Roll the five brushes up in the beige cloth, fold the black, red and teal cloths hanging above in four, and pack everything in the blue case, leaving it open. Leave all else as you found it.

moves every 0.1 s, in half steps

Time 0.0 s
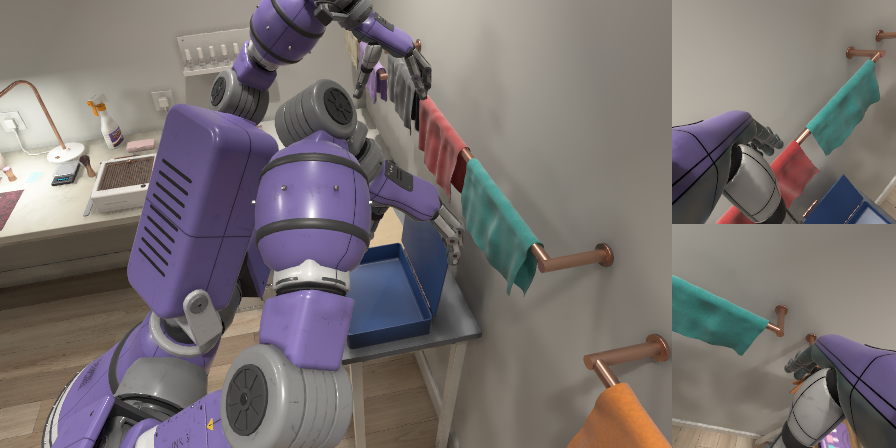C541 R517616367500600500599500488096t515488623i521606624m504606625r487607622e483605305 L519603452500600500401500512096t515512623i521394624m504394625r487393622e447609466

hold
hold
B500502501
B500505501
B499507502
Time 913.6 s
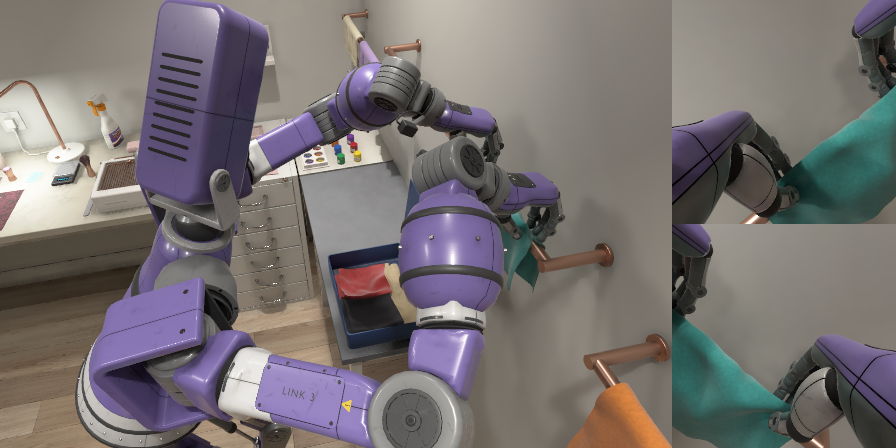C541 R565629386527596509591472530010t515534624i521559626m504558626r488554622e515623307 L558629427528596500404528499007t515465624i521442625m504443625r487448621e489631482

R497498501 L496498499
R498498499 L496496499
R498496499 L498496499
R498496499 L498494499
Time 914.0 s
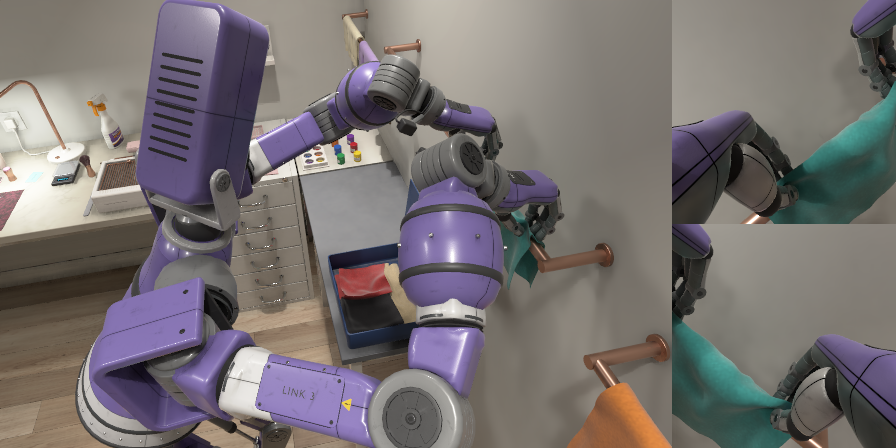C541 R565629386527596509591472531004t515537623i521556625m504556625r488554622e515623308 L557628427528596500404528499004t515463624i521443625m504444625r487448621e490631482

R497494501m500499500 L498494499
R498494499 L498494499
R498494499 L498496499
R498494499t500501500i500499500m500499500 L498494499
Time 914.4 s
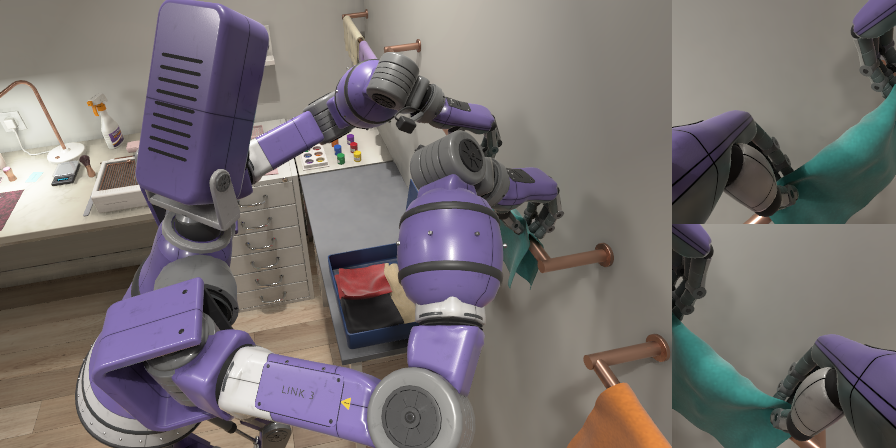C541 R565627386527596509591472531002t515537623i521554625m504555625r488554622e515622308 L557627427528596500404528499003t515463624i521444625m504445625r487448621e490630482

R498494499 L498494499
R498494499
Rt500501500i500499500m500499500 L500498500
L500498500
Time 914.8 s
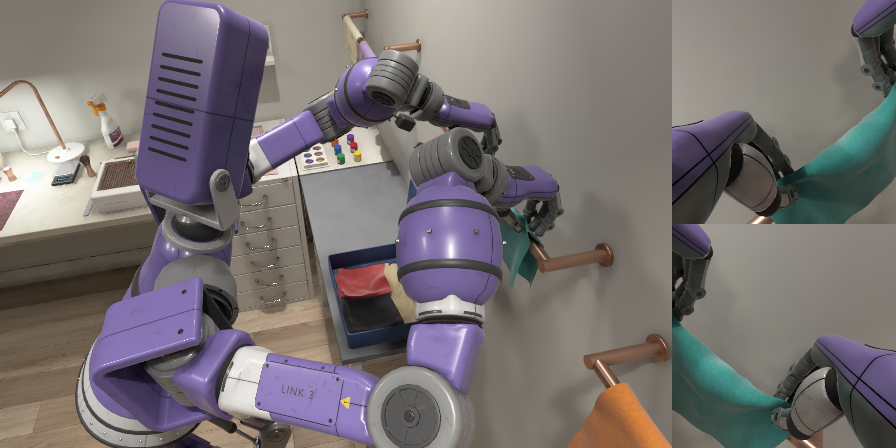C541 R564626385527596509591472531001t515538623i521554625m504554625r488554622e515622308 L556626427528596500404528499003t515463624i521444625m504445625r487448621e490630482

Rt500502500
Ri500498500m500499500
hold
Rt500502499m500498499
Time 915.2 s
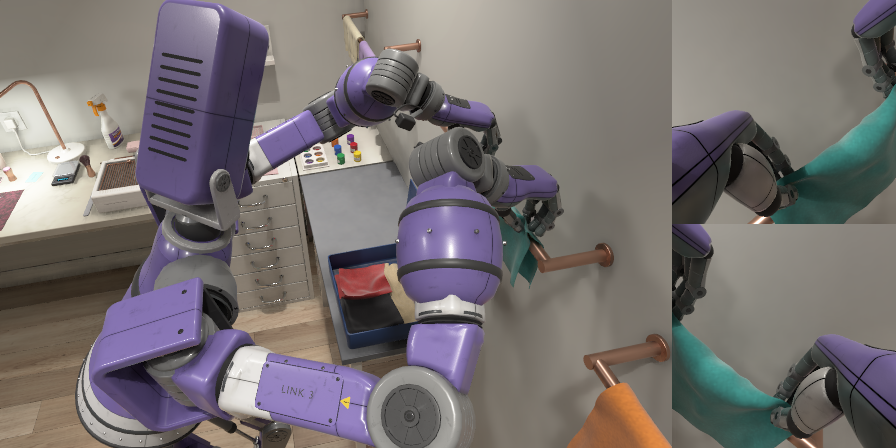C541 R564626385527596509591472531001t515538624i521553626m504554625r488554622e515622308 L556626427528596500404528499003t515463624i521444625m504445625r487448621e490629482

Rt500503499i500498499
R500498500
Rm500498500
hold
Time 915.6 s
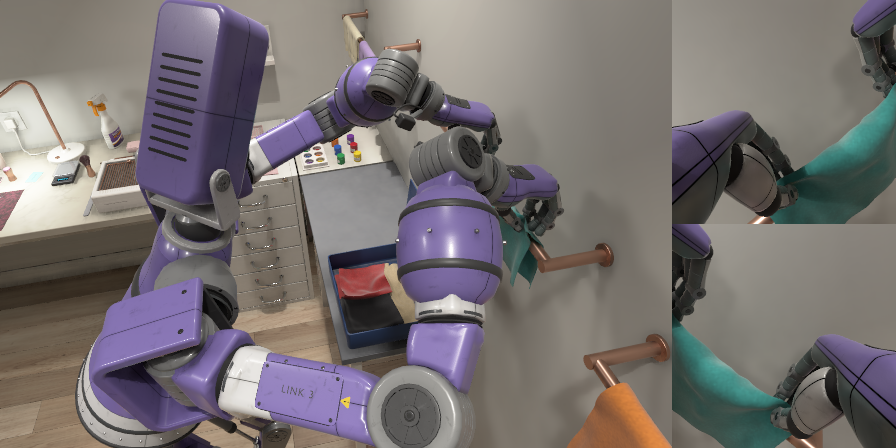C541 R564626385527596509591472531000t515538624i521553625m504553625r488554622e515622308 L556626427528596500404528499003t515463624i521444625m504445625r487448621e490629482

hold
hold
hold
R498498499t500505499i499497499r500499500 L498496499t500498499i500502500m500501500
R496496499t501507498i499495499m500498499 L497494501t500495499r500501500
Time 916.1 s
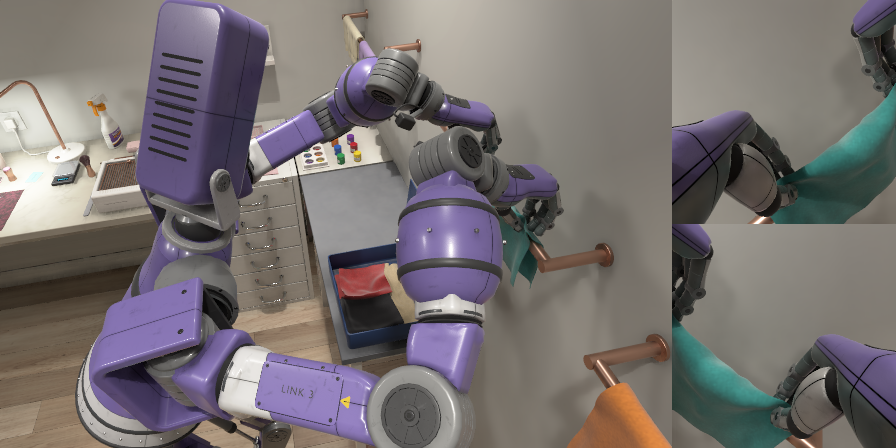C541 R564626385527596509591472531000t515538624i521553625m504553626r488553622e515622308 L556626427528596500404528499002t515462623i521445625m504446625r487448621e490629482

R494490500t501508498 L496488501t500495499i499503499m500501500
R492484499i500495498m500497499r500499499 L494484500i499503499m500502500
R490478498i500495498 L490478498t500496499i500504499r500501500
R489478496t501509497 L490476498m500502499e496478501
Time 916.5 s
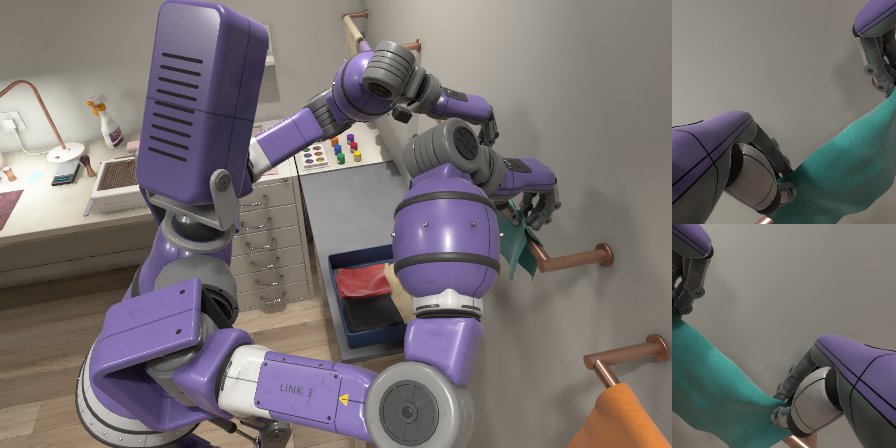C541 R562622385527596509591472531000t515538624i521552625m504553626r488552621e515620308 L555622427528596500404528499000t516460623i521446625m504447625r487449621e490628481

R486476497m500496498 L488476498m500502499e496478501
R484476496r500501500 L485476499t500495499r500501500
R480478497 L480478497501500498500
R474478495501500498500 L472478494i499504499m500502500
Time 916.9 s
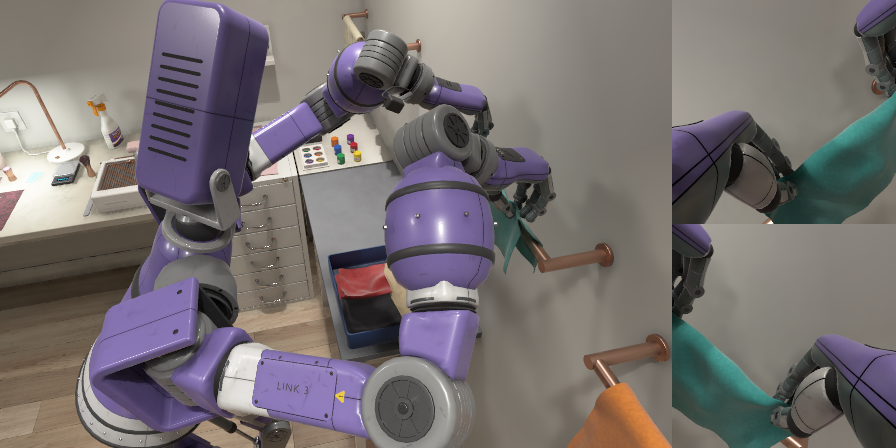C541 R559618385527596509591472531000t515538624i521553626m504553626r488553621e514617308 L551617427529596500404529499000t516460624i521446625m504447625r487450621e489624481

R464482493501500496500 L462482493499500496500r500501500
R457484491502500494500r500501500 L456484493499500496500t500495498m500503499
R452486491502500494500 L451486493500500494500t500494498i500505498e481482517
R452488491501500496500 L451490493500500494500r500501500e473472522
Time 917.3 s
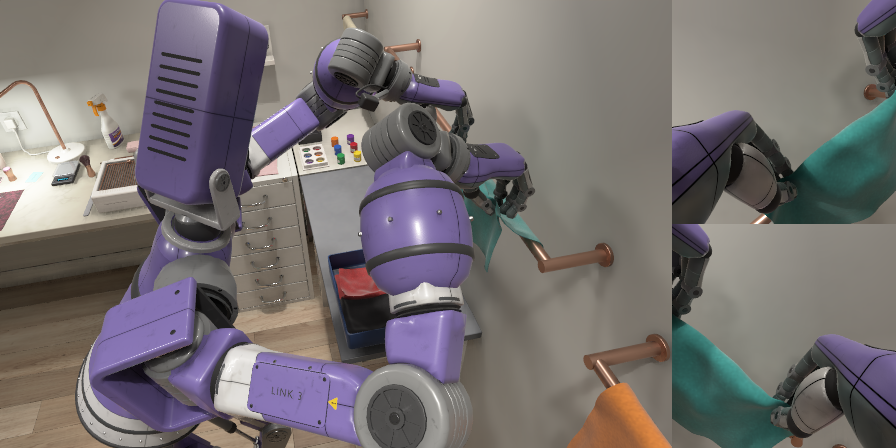C541 R550614383531595510590468530000t515538624i521553626m504553626r488554621e512616306 L543614425532595500405532499000t515460624i521446625m504448625r487451621e487622483

R452494491502500494500e487490483 L451496493500500494500e468472525
R450504492502500494500 L451506493499500496500e473478522
R454512492503500492500r500501500 L454512492500500494500r500501500e478490520
R456524493502500494500 L458526491500500494500e485504518
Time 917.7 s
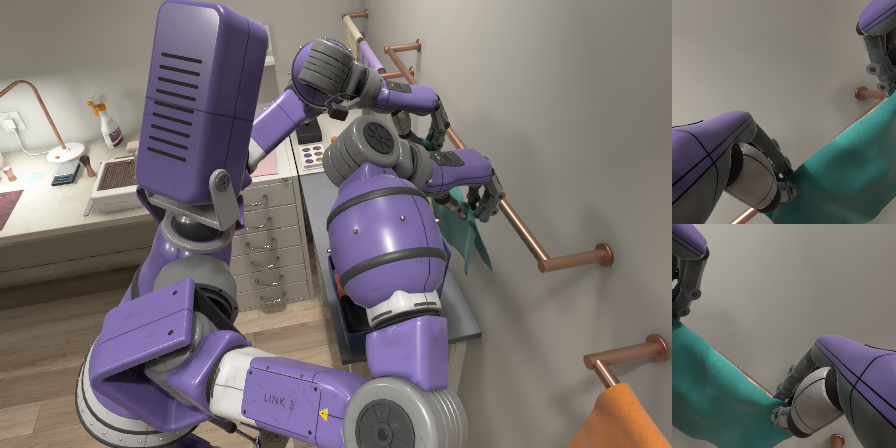C541 R540616381535593512588463529000t515538624i521553626m504553626r488554621e510615302 L533616424537593500407537499000t515460624i521446625m504448625r487452622e481617488

R462534493502500494500 L464536493500500494500
R470542494501500496500 L472542496499500496500r500501500
R484554496501500498500 L485554499
R497560501r500501500 L500562500500500500500
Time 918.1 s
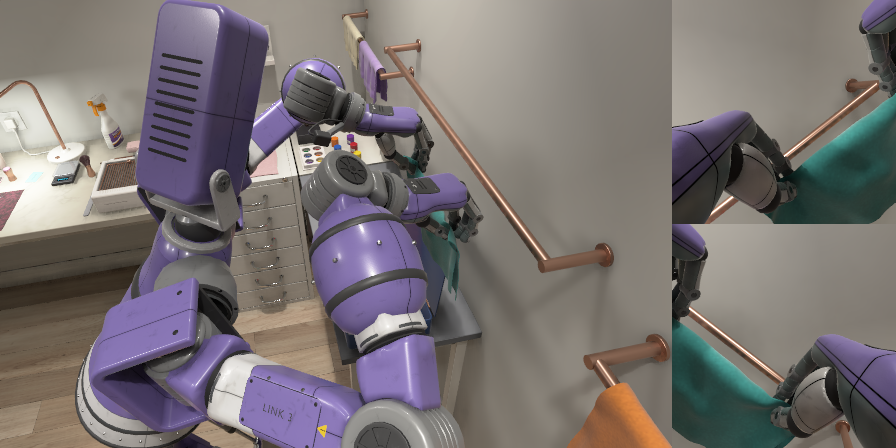C541 R535625380538592513587460529000t515538624i521553626m504553626r488555621e509619298 L528625423540592500408540499000t515460624i521446625m504448625r487453622e479621491

R509566503 L510568502
R514570503 L515570501
R516574502e498540487 L516572502
R516574502e497538486 L518572502
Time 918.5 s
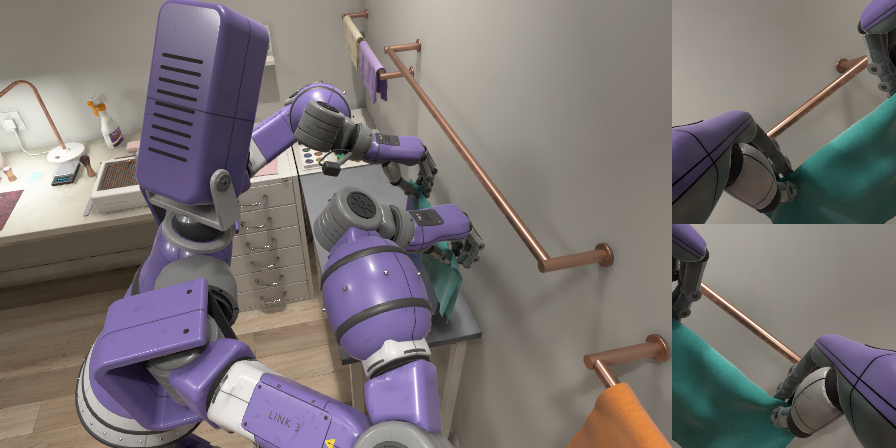C541 R538639381538592513587460529000t515538624i521553626m504553626r488555621e510627296 L531640423540592500408540499000t515460624i521446625m504448625r487453622e479630493

R516574504e498540489 L518572504
R516574504499500502500e499542491 L516574504499500502500
R514572503e498540493 L514572503
R512572502499500502500e496540492 L510572502501500503500
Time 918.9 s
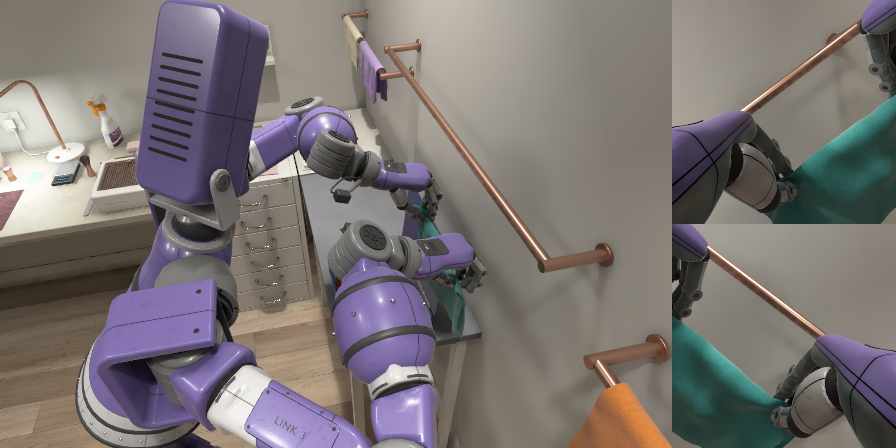C541 R541654382537592512587461529000t515538624i521553626m504553626r488555621e509635295 L535655424539592500408539499000t515460624i521446625m504448625r487453622e477639495

R508574501499500502500e494540494 L506572500e492548504
R504574499499500502500 L504572501499500502500
R502576501499500502500 L502576501499500504500
R502572501499500502500 L502572501
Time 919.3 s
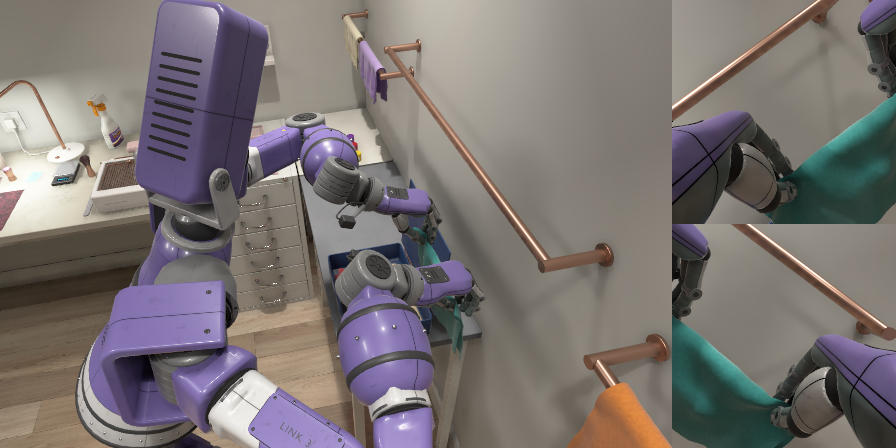C541 R542670382536593512588462529000t515538624i521553626m504553626r488555621e508643293 L535670424537593500407537499000t515460624i521446625m504448625r487453622e475648495

R500564500499500504500 L502564501
R500556500 L500556500499500502500
R500538500 L500536500
R500524500e499506497 L500524500
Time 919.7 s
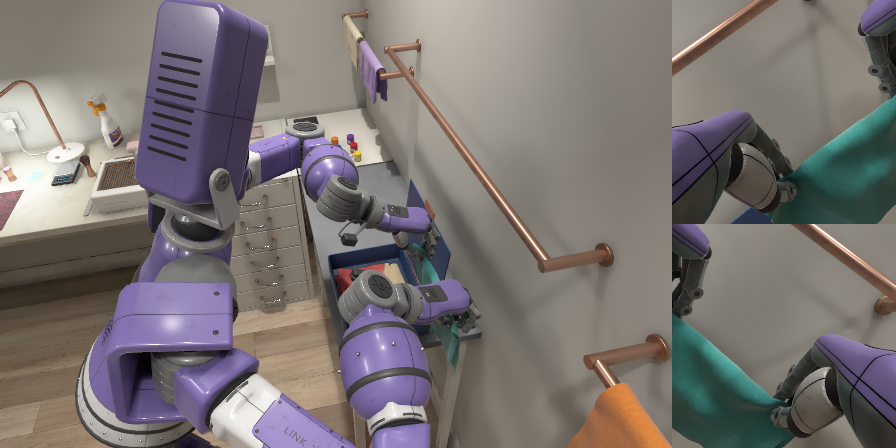C541 R542680382534593511588464530000t515538624i521553626m504553626r488555621e507650293 L535680424536593500407536499000t515460624i521446625m504448625r487453622e473655496

R502510501 Le499498502
L500504500
R500500500
hold
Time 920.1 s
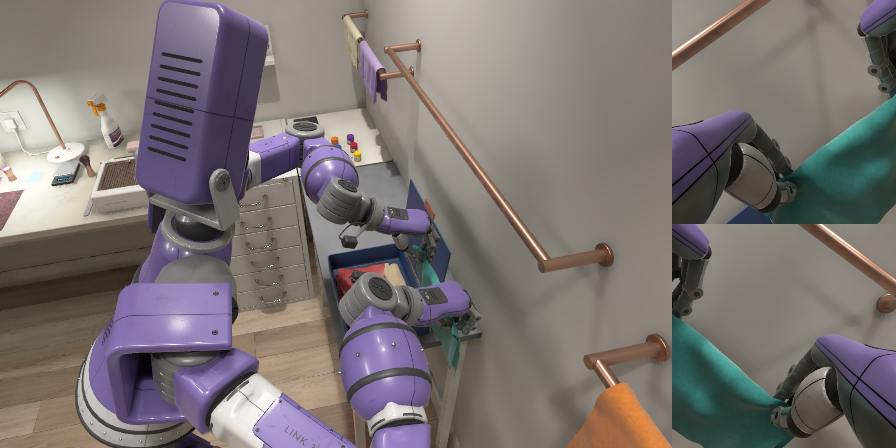C541 R542681382534593511588464530000t515538624i521553626m504553626r488555621e507650293 L535681424536593500407536499000t515460624i521446625m504448625r487453622e473654496

hold
hold
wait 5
B500502500
B500504500
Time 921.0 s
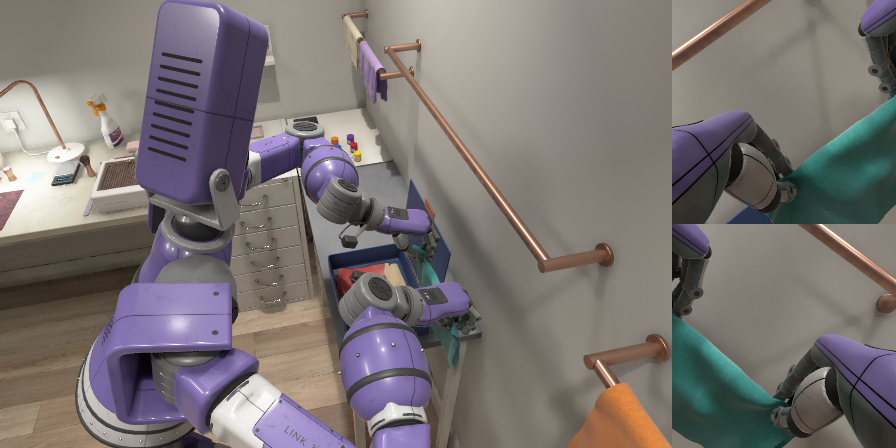C541 R542681382534593511588464530000t515538624i521553626m504553626r488555621e507650293 L535681424536593500407536499000t515460624i521446625m504448625r487453622e473654496

B500507500
B500510500
B500512500
B500515500
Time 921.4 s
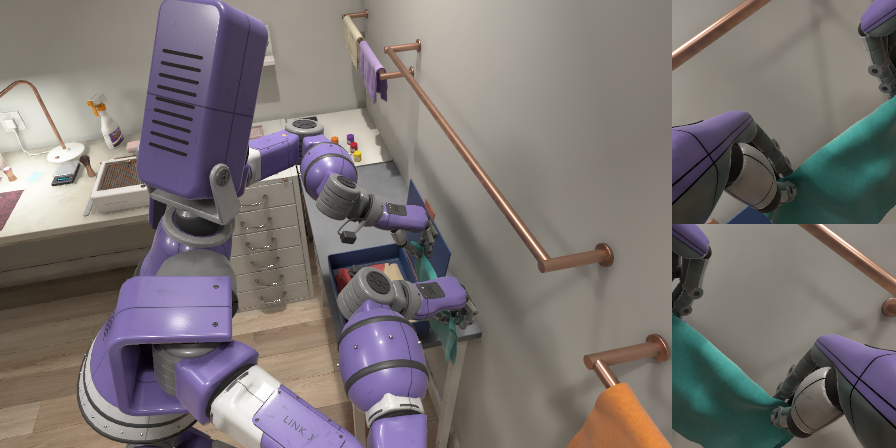C541 R542681385534593511588464530000t515538624i521553626m504553626r488555621e506650297 L535681427536593500407536499000t515460624i521446625m504448625r487453622e472654500

B500517500
B500520500
B500522500
B500524500
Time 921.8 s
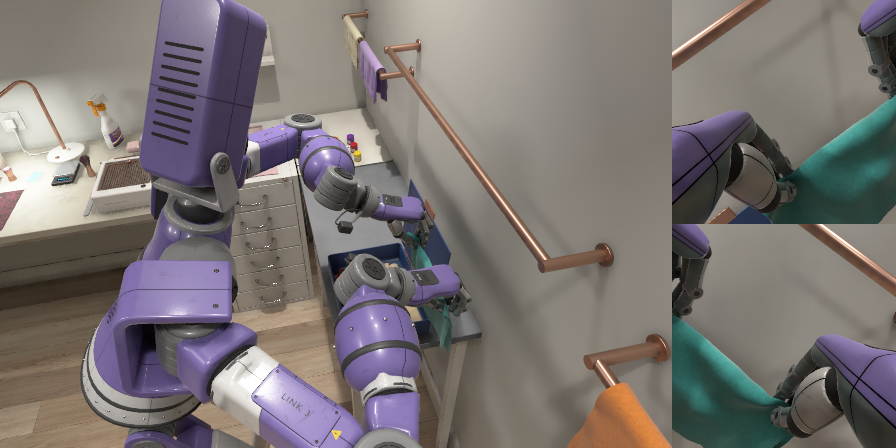C541 R540681393534593511588464530000t515538624i521553626m504553626r488555621e505650304 L533681435536593500407536499000t515460624i521446625m504448625r487453622e471654507

B500527500
B500529500
B500531500
B500532500
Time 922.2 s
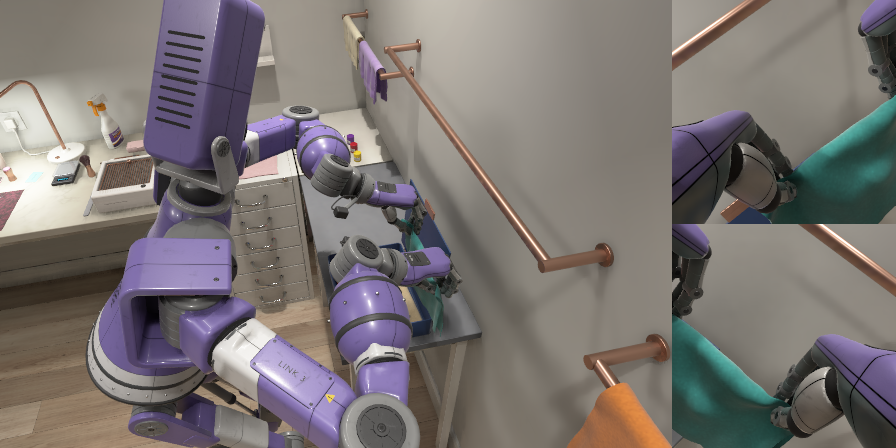C541 R538681405534593511588464530000t515538624i521553626m504553626r488555621e503650316 L531681447536593500407536499000t515460624i521446625m504448625r487453622e469654519

B500534500
B500535500
B499537500
B499538500
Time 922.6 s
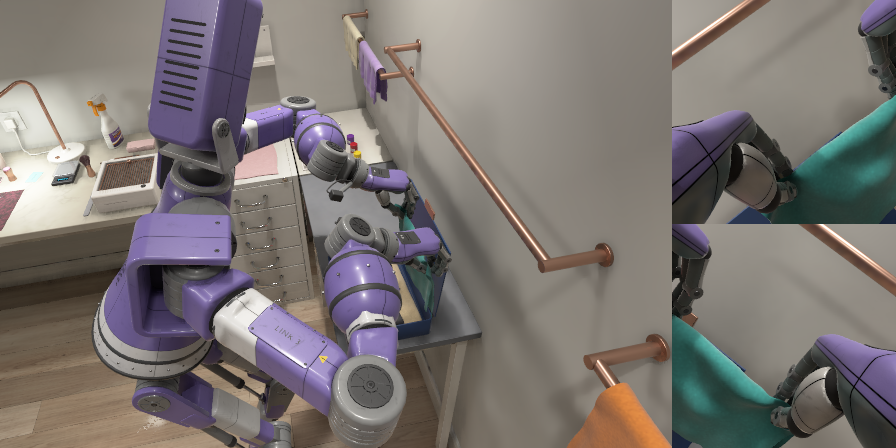C541 R536681419534593511588464530000t515538624i521553626m504553626r488555621e500650330 L529681461536593500407536499000t515460624i521446625m504448625r487453622e466654533

B500540500
B500541500
B500541500
B500541500
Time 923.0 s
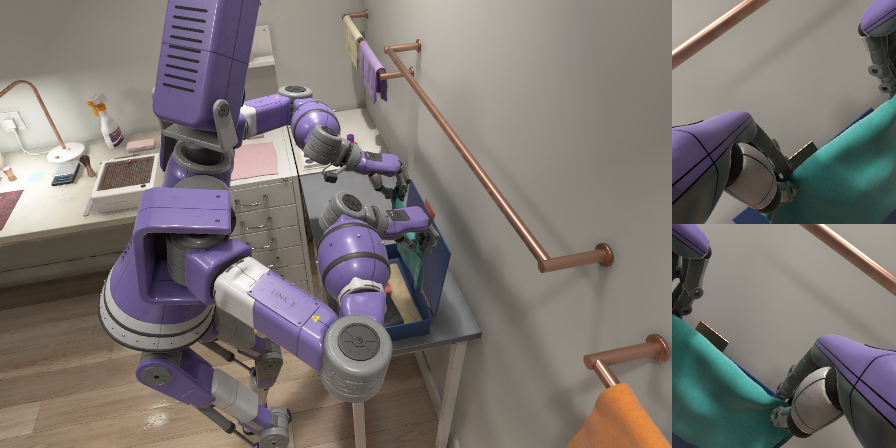C541 R533681435534593511588464530000t515538624i521553626m504553626r488555621e498650346 L526681477536593500407536499000t515460624i521446625m504448625r487453622e463654549

B500542500
B500543500
B500543500
B500542500
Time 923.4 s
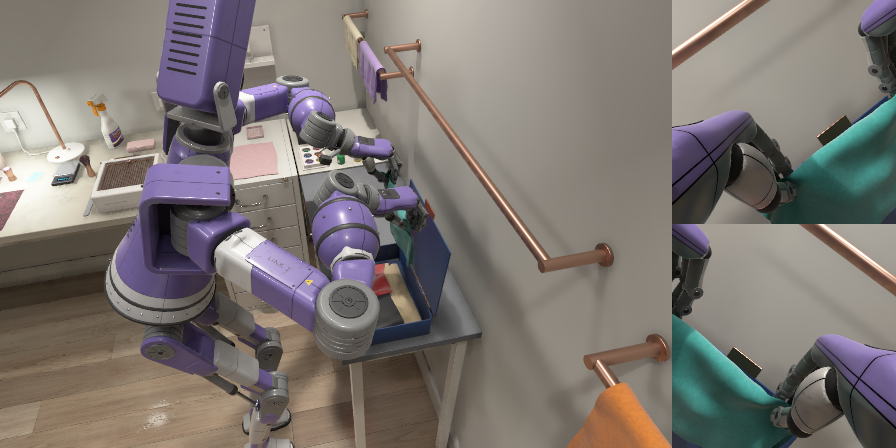C541 R530681450534593511588464530000t515538624i521553626m504553626r488555621e495650363 L523681492536593500407536499000t515460624i521446625m504448625r487453622e460654566

B500543500
B500542500
B500542500
B500541500
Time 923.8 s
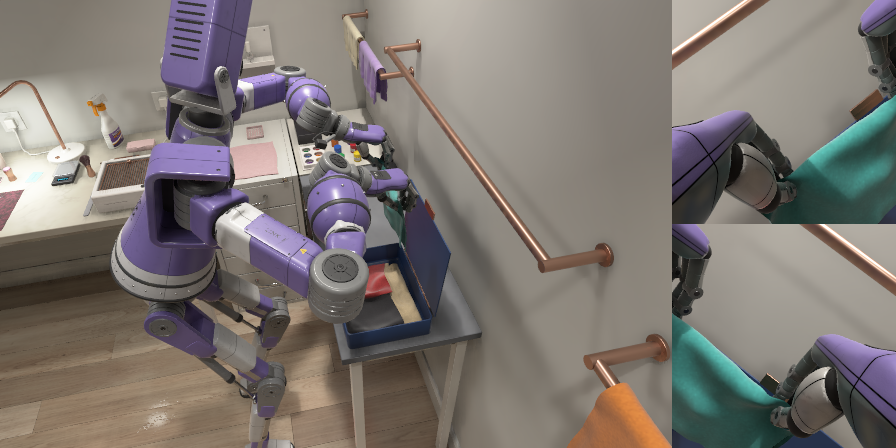C541 R527681469534593511588464530000t515538624i521553626m504553626r488555621e492650380 L520681511536593500407536499000t515460624i521446625m504448625r487453622e457654583

B500540500
B500539500
B499538500
B499537500
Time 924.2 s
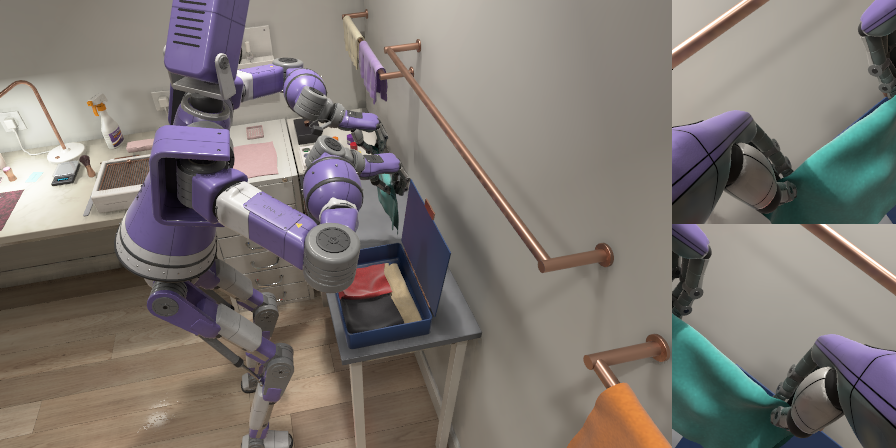C541 R524681485534593511588464530000t515538624i521553626m504553626r488555621e489650396 L517681527536593500407536499000t515460624i521446625m504448625r487453622e455654599

B500536499
B500533499
B500532500
B500529501
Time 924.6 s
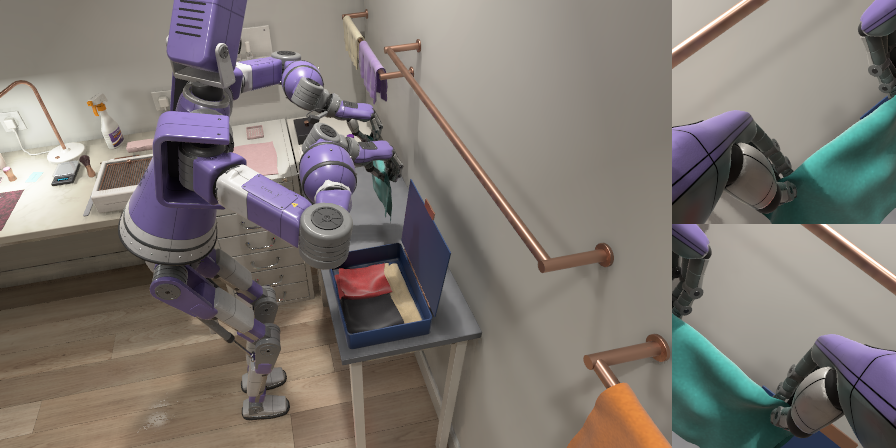C541 R522681499534593511588464529000t515538624i521553626m504553626r488555621e486650410 L515681541536593500407536499000t515460624i521446625m504448625r487453622e452654613

B500528500
B500526500
B500524500
B500522500
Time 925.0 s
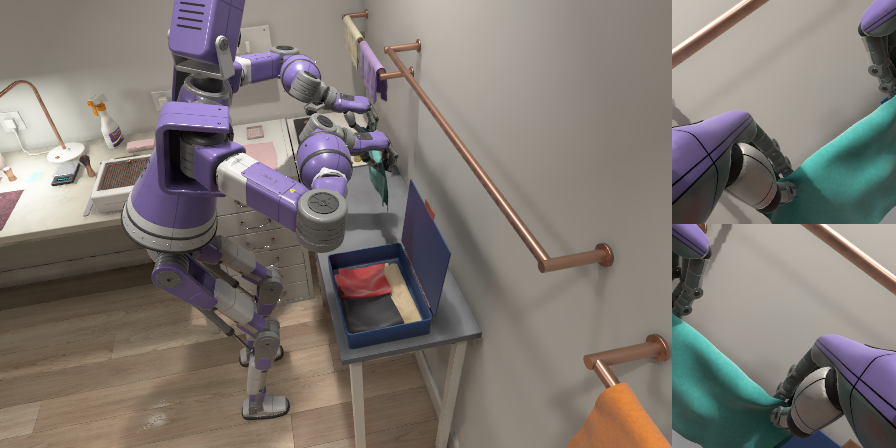C541 R520681509534593511588464530000t515538624i521553626m504553626r488555621e485650421 L513681552536593500407536499000t515460624i521446625m504448625r487453622e450654624

B500519500
B500517500
B500514500
L501500498502500501500 B500512500
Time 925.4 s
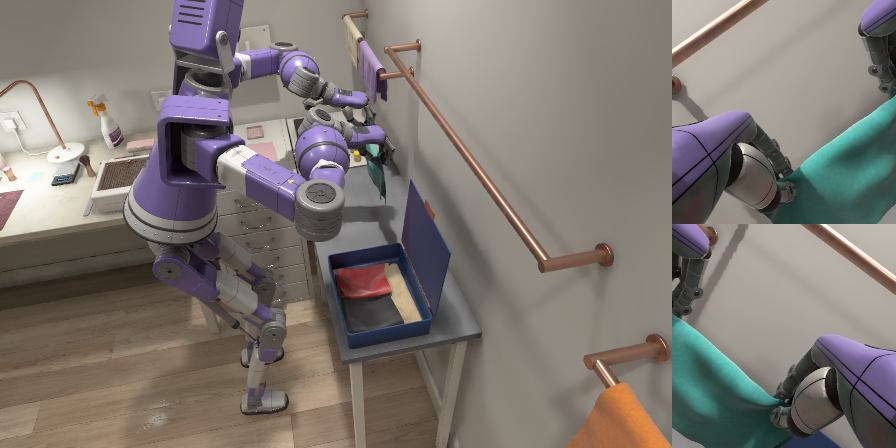C541 R519681516534593511588464530000t515538624i521553626m504553626r488555621e483650427 L512681559536593500407536499000t515460624i521446625m504448625r487453622e449654631

B500509500
B500506500
hold
hold
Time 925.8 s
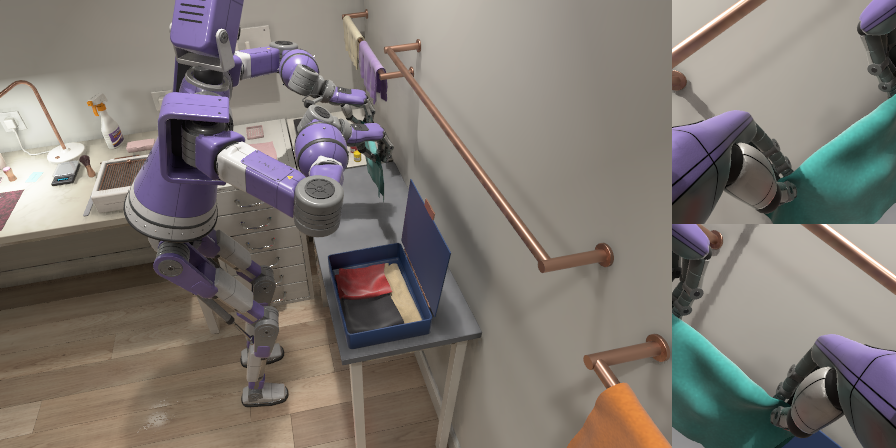C541 R518681519534593511588464530000t515538624i521553626m504553626r488555621e483650430 L512681561536593501407536499000t515460624i521446625m504448625r487453622e449654633

hold
hold
hold
hold
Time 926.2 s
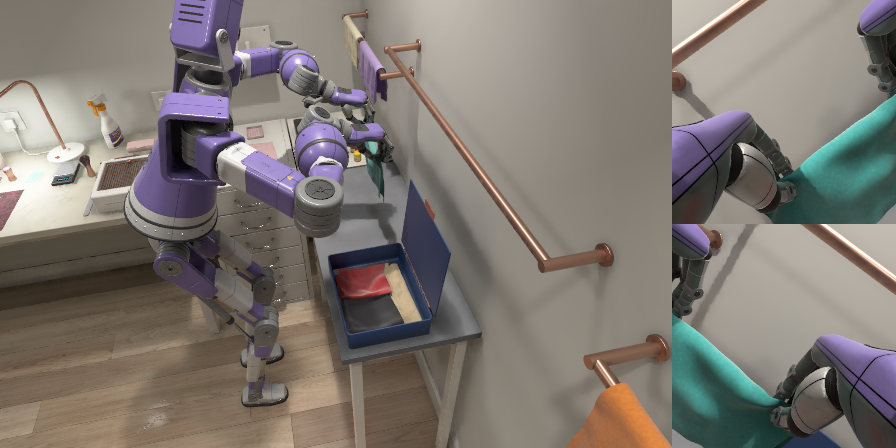C541 R519681519534593511588464530000t515538624i521553626m504553626r488555621e483650430 L512681561536593501407536499000t515460624i521446625m504448625r487453622e449654633

hold
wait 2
R502506501 L501506503
R501516503 L501516503
R502532505499500502500 L503532503499500502500
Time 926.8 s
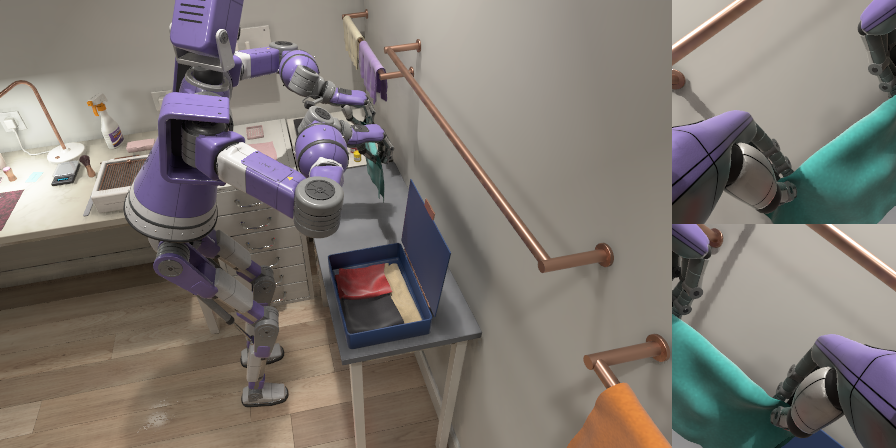C541 R519681519534593511588464530000t515538624i521553626m504553626r488555621e483651430 L512681561536593501407536499000t515460624i521446625m504448625r487453622e449655633

R504544506499500504500 L504544506499500504500
R508556507499500504500 L507556509501500504500
R507564509499500504500 L507564509501500504500
R507570509499500504500e498528510 L507570509501500504500e487524502
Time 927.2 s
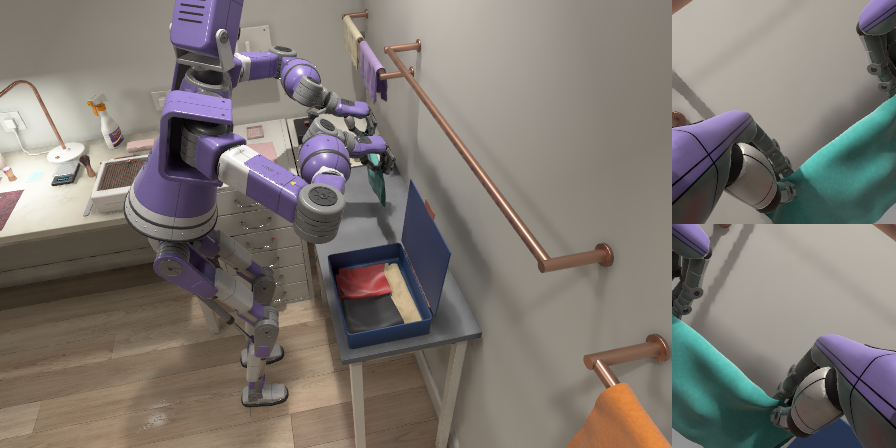C541 R520693520532594510589466530000t515538624i521553626m504553626r488555621e483656432 L513692563533594501406533499000t515460624i521446625m504448625r487453622e446660633

R507570509499500504500 L507572509499500504500e487522500
R509568510501500504500 L509570510499500504500e487522500
R507570509501500504500 L509568510499500504500e488524498
R507570509499500504500 L507568509501500504500e489524496
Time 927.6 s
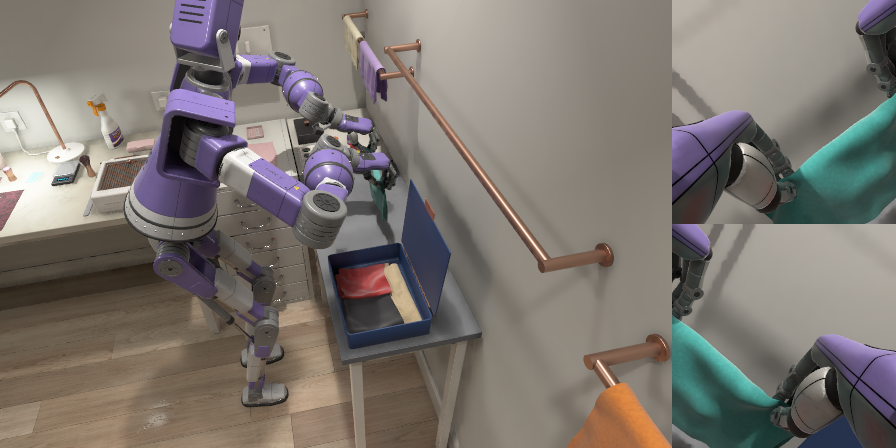C541 R522707522529595510590469530000t515538624i521553626m504553626r488555621e482662434 L515707565530595500405530499000t515460624i521446625m504449625r487453622e444665633

R507568509499500504500 L507568509e491524495
R508562507499500504500 L506564506499500502500
R506558506 L505558504499500502500
R505552504 L503550503499500502500
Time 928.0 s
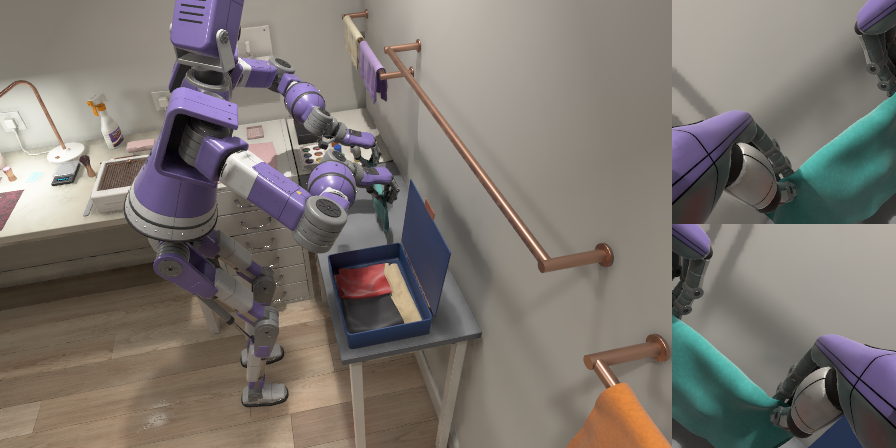C541 R523720524526596509591472530000t515538624i521553626m504553626r488555621e482668437 L516720566528596500404528499000t515460624i521446625m504449625r487453622e442670632

R504544501 L503542503
R500538500 L501540503
R496534499 L498536499
R490530498501500496500e493512502 L490530498499500496500
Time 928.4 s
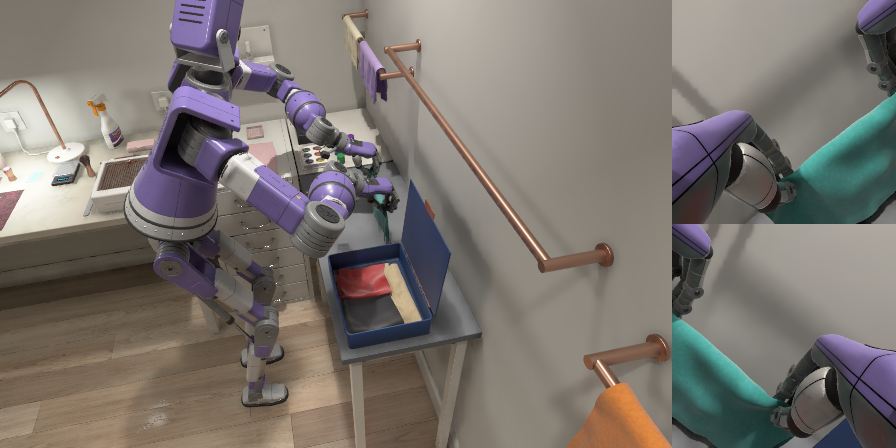C541 R523728524527596509591472530000t515538624i521553626m504553626r488555621e480672438 L516728566528596500404528499000t515460624i521446625m504449625r487453622e441673630

R484526498502500494500 L484526496500500494500
R478520496503500492500 L478520496500500494500
R472518494503500492500 L472518494501500492500e485512501
R470518494503500492500 L470516495501500492500
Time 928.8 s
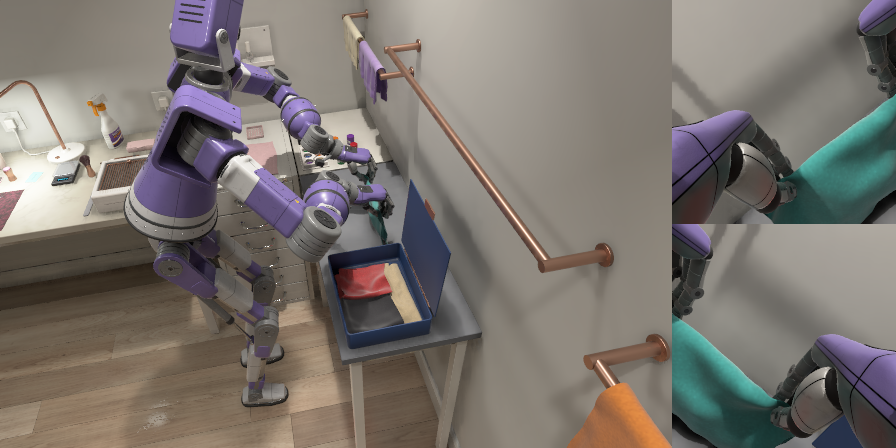C541 R519733524531594510590467530000t515538624i521553626m504553626r488555621e477675438 L512733566532595500405532499000t515460624i521446625m504449625r487453622e438676630

R470518495503500492500 L470518495499500491500
R470518494503500492500 L472518496499500491500
R472518494503500492500 L472518496501500492500
R472520494503500492500 L472520496501500492500
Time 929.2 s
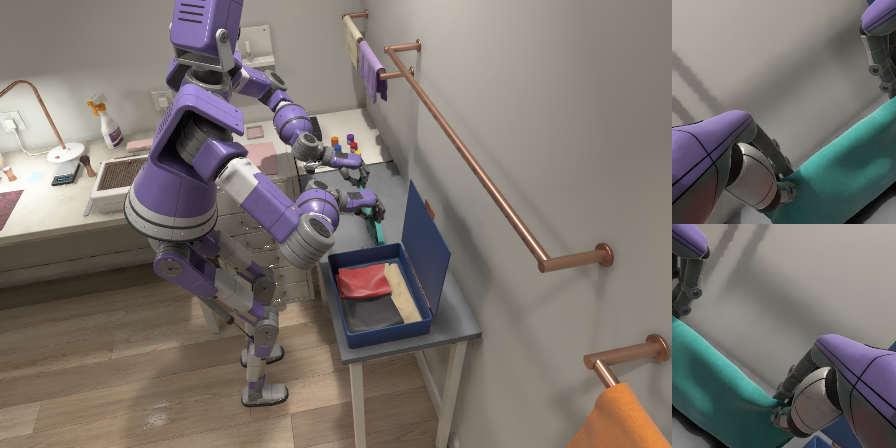C541 R514736522535593512588463529000t515538624i521553626m504553626r488555621e473680436 L507736565537593500407537499000t515460624i521446625m504449625r487453622e433680630

R472520496503500492500 L472520494501500492500
R472522496503500492500 L472522494501500492500
R472522496503500492500e487516500 L472520494498500493500
R474520495503500492500 L474520497498500493500
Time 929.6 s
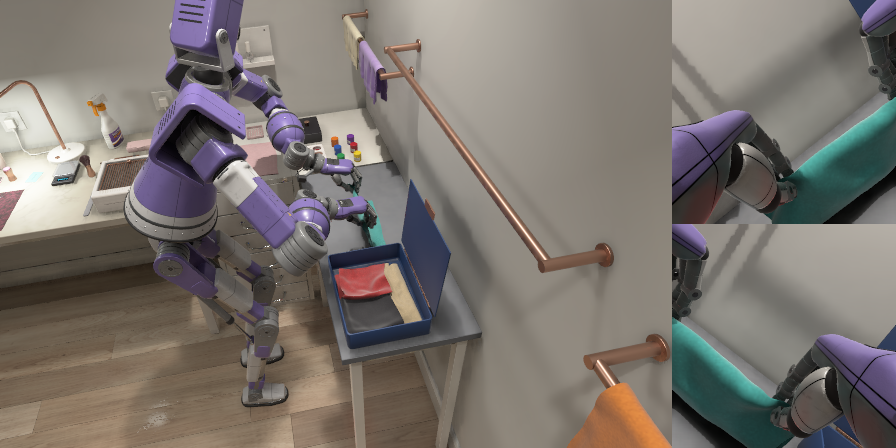C541 R508741522541590514586457528000t515538624i521553626m504553626r488555621e470683436 L501741564543590500410543499000t515460624i521446625m504449625r487453622e429683629

R474520495503500492500 L474522497501500492500
R474520495503500492500 L472522496501500492500
R472522494503500492500 L472522494501500492500e488512493
R472522494502500494500 L474520495500500494500
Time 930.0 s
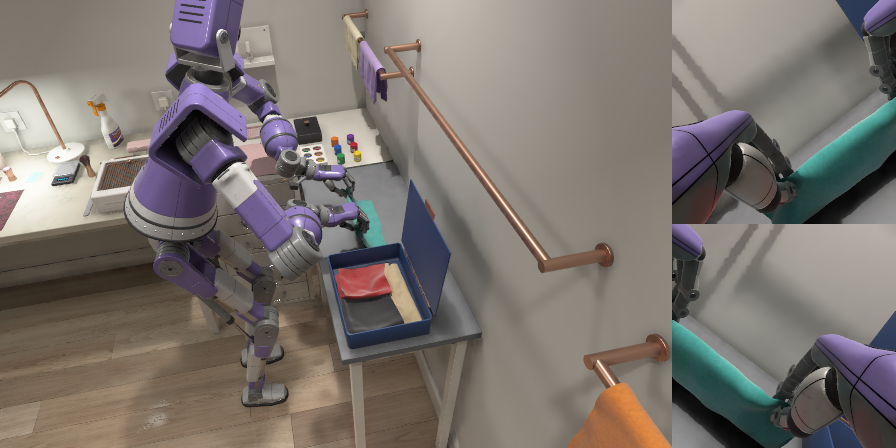C541 R503745521546588515583452528000t515538624i521553626m504553626r488555621e466687436 L495745563548588500412548499000t515460624i521446625m504449625r487453622e425686629

R474520495502500494500 L476520496500500494500
R476520496502500494500 L475520498499500496500
R476518496502500494500 L476518496499500496500
R475518498501500496500 L476518496499500496500
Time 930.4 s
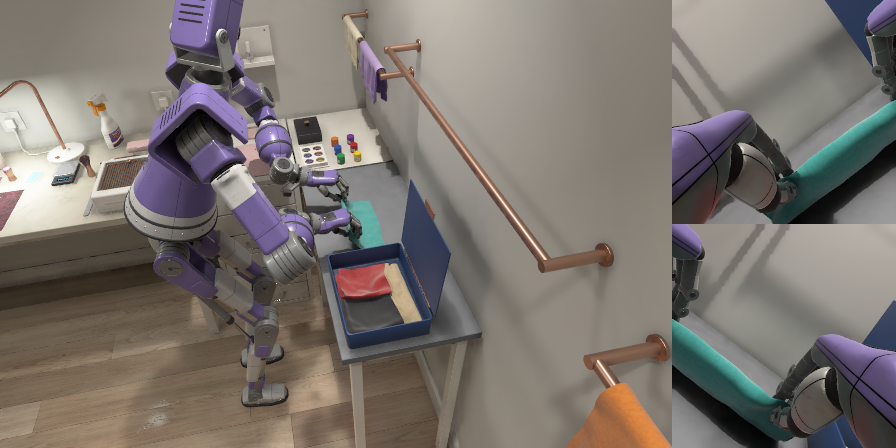C541 R498749520549585517581448527000t515538624i521553626m504553626r488555621e463690436 L491749562551586500414551499000t515460624i521446625m504449625r487453622e422689627

R477518498501500496500 L476518496500500494500
R478518496501500496500e492510505 L476518496
R476518496501500496500 L476518496501500496500
R478516496501500496500 L478516496499500496500
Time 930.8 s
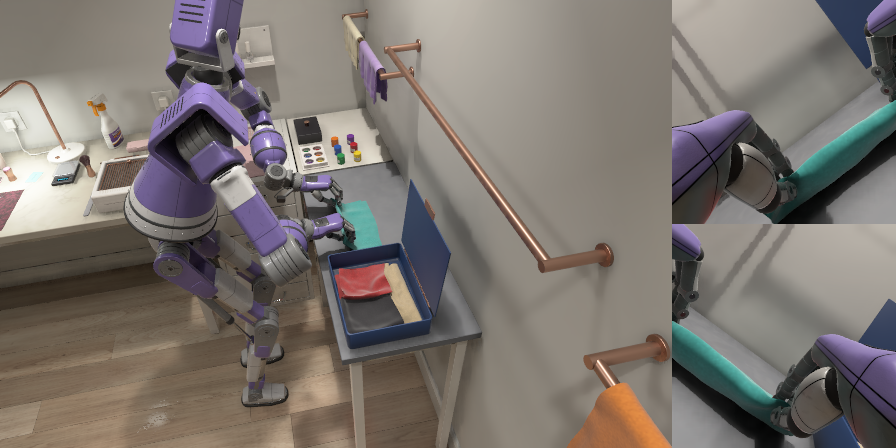C541 R493752519551584518580446527000t515538624i521553626m504553626r488555621e460692437 L486752561554584501416554500000t515460624i521446625m504449625r487453622e419691626

R480514497501500496500 L480514497499500496500
R481514495501500496500 L480514497
R482512496 L482512496501500498500
R484510496501500498500 L484510496501500498500
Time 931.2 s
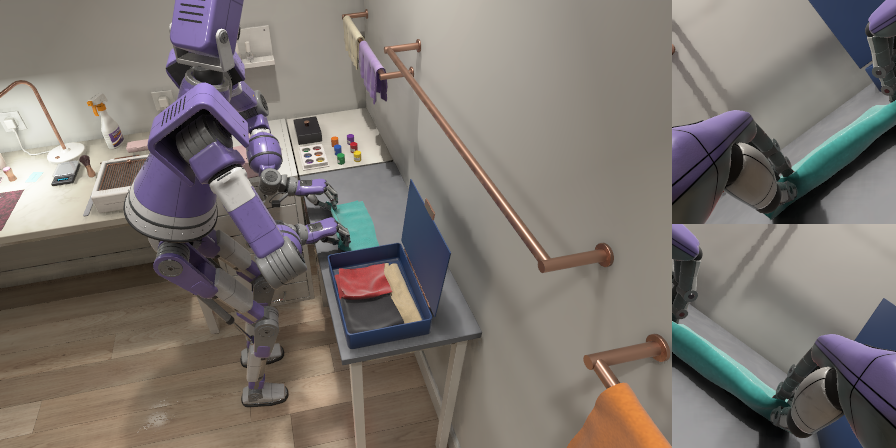C541 R489755518553583518578444526000t515538624i521553626m504553626r488555621e458695437 L482755561556583500417556499000t515460624i521446625m504449625r487453622e417693625

R485508499 L488508498
R492506499501500498500 L492506499501500498500
R496504499 L494504500
R498502499 Le506500500
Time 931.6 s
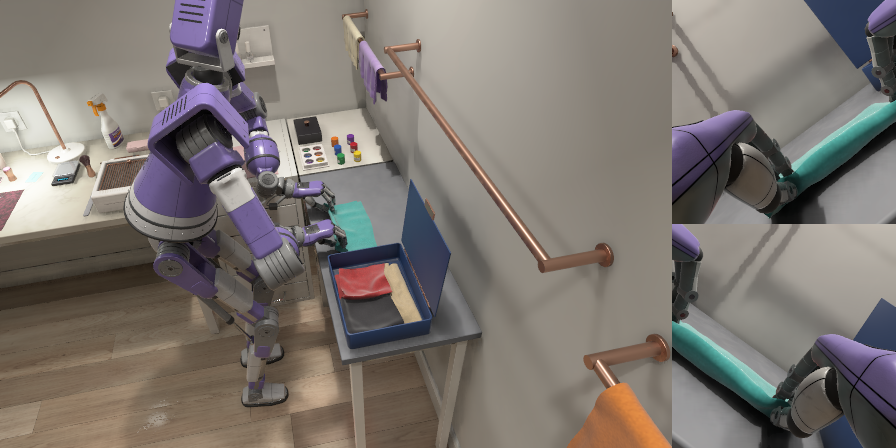C541 R487756518554582519578443526000t515538624i521553626m504553626r488555621e456696438 L480756560557582501418557500000t515460624i521446625m504449625r487453622e416694624

hold
hold
hold
Rt501506498i499497498m500499499r500502501 Lt500496499i500503499m501500500r500498500
